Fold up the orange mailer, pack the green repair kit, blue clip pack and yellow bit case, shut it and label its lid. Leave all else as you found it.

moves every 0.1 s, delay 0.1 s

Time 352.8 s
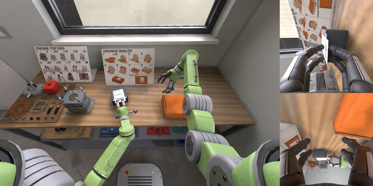C553 R543647379452587488525500403084t518450647i518550647m482550647r482451647e562599310 L466659354471521593507598480008t518511647i518487647m482487647r482513647e446638229 E500552

Lt500495500i500505500m500506500r500495500
Lt500496500i500505500m500505500r500495500
Lt500499499i500501499m500502499r500499499
Lt500487492i500519489m500520488r500481489
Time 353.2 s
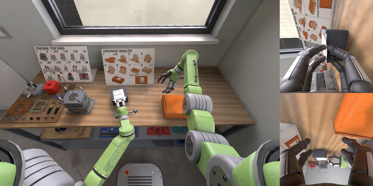C553 R543647379452587488525500403084t518450647i518550647m482550647r482451647e562599310 L466659354471521593507598480000t518506647i518492647m482492648r482507647e446638229 E500552

Lt500474483i500535475m500537474r500465475
L500500499t500468476i500543464m500545461r500456462
R503497497499503499500t500503500i500498500m500498500r500502500 Lt500469478i500542466m500544463r500457464
R522491489495517496500t500508500i500492500m500492500r500508500 L501496496r500459465
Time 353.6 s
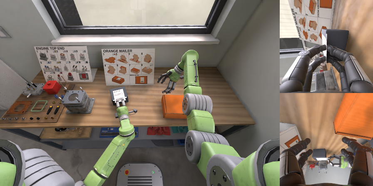C553 R543647378452587488525500403084t518450647i518550647m482550647r482451647e562599310 L466659354471521593507598480000t518504645i518494645m482494646r482505645e446638229 E500552

R542485482492531492500t500512500i500489500m500489500r500511500 L501493495r500460466
R552483481490534491500i500489500m500489500r500511500 L502490492
R554486486490531491500t500506500i500488500m500488500r500512500 L503487491500500500500
R554493497492523493500t500508500i500488500m500488500r500512500 L503485490
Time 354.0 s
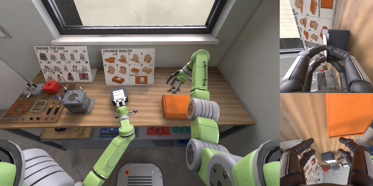C553 R560641373458591497483489402061t518462647i518539647m482539647r482462647e568596301 L467656353471521593507598480000t518504645i518494645m482495645r482505645e445637228 E500552

R553500507495515495500t500511500i500488500m500488500r500512500 L504482489499500500500
R552505512496508498500t500512500i500487500m500487500r500513500 L511474487493500498500
R550507510495507501500t500512500i500487500m500487500r500513500 L522467486487501496500
R548505499492512504500t500512500i500489500m500489500r500506500 L537471491489502497500
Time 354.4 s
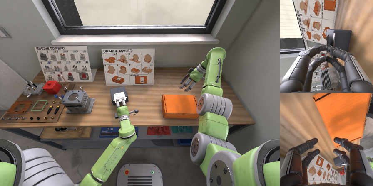C553 R580641376462593497464482409037t518472647i518526647m482526647r482475647e576592306 L469649349471525592508597476000t518504645i518494645m482495645r482505645e443635227 E500552

R546502487488519507500t500505500i500494500r500506500 L548479496494503499500
R544500476484525510500t500505500i500497500e537483501 L553483500497504499500e513500518
R541498469482530511500t500506498i500491497m500491497r500510497e538488494 L553485501499504499500e527497528
R539497462479534513500t500502500i500499500m500499500r500502500e538488487 L553487501500502499500e518499517
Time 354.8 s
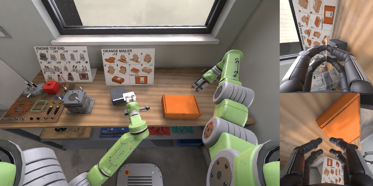C553 R600643372451587492445462426017t518483647i518516647m482516647r482483647e591583310 L488639346476536590509593465000t518504645i518494645m482495645r482504645e449633237 E500552

R538495458477536514500i500501500m500501500 L553488501502502499500
R537495456476537515500r500497501 L553491501503503499500
R534496459478535514500 L554492502504503498500
R519497473486521508500 L553495501505503497500
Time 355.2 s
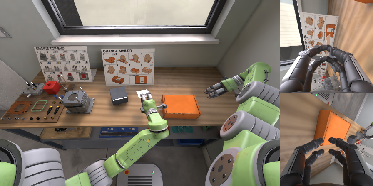C553 R616641356431572496430432479013t518485647i518514647m482514647r482486647e608576303 L511634348480534592509594467000t518504645i518494645m482495645r482504645e462632247 E500552

R504498489495507503500 L553496501506503497500
L552498501506503497500
L552499501504504498500
L552500499501506499500
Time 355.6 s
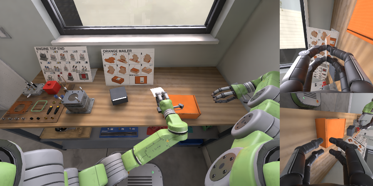C553 R622641350426567502433426501014t518485647i518515647m482515647r482485647e613576299 L534633349484526595511596475000t518504645i518494645m482495645r482504645e477630254 E500552

R498499497500500500500 L553501497499507500500
L553503494495508502500
L553504493492509503500
R496498497 L552505493489510503500
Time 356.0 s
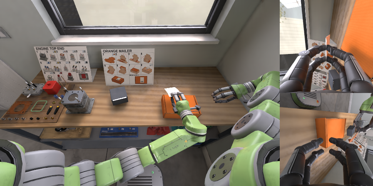C553 R622641350426567502433426501014t518485647i518515647m482515647r482485647e613577299 L558633349491528596508596473000t518504645i518494645m482495645r482504645e492624258 E500552

L548505493488510503500
L529503495492507502500
L509501497
hold
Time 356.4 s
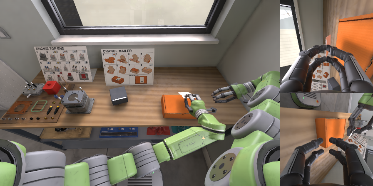C553 R621641350426567502433426501014t518485647i518515647m482515647r482485647e613576299 L577635346500540592500592460000t518504645i518494645m482495645r482504645e504615261 E500552

hold
hold
hold
L499500500
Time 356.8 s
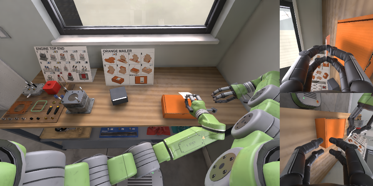C553 R622641350426567502433426501014t518485647i518515647m482515647r482485647e613576299 L578636346501541591500591459000t518504645i518494645m482495645r482504645e504616261 E500552

L499500501
hold
L498499500
hold
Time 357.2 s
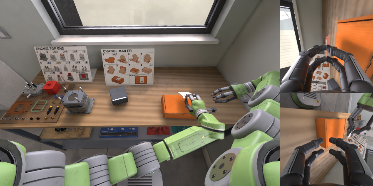C553 R622641350426567502433426501014t518485647i518515647m482515647r482485647e613576299 L577636347501541591499591459000t518504645i518494645m482495645r482504645e504615261 E500552

hold
hold
hold
Re499508500
hold
